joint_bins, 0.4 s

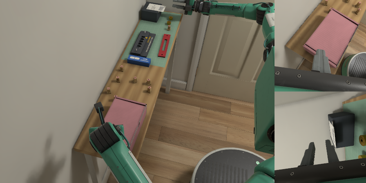R joints 14 84 -31 62 36 30 -36, 618 -824 119, 100 -1 0, 0 0 -100, 26. L joints 74 53 -58 94 -79 74 -30, 666 248 174, 25 -59 -77, -92 -39 0, 0. Torso joints 495. Base. Camera 412 739 975, 19 -65 -74, -96 -28 0

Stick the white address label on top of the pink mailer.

152 105 122 117 99 118 134 61 128 128 128 128 128 128 128 1 128 128 128 128
